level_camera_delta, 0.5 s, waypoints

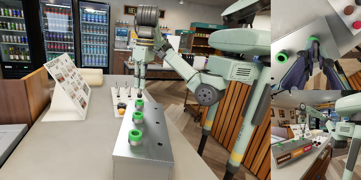R 36 176 572, -1 100 1, 52 0 85, 8. Base. Camera 397, 3 34 94, 100 -8 0

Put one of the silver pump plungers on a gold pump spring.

R488500320499500500492 B500500500
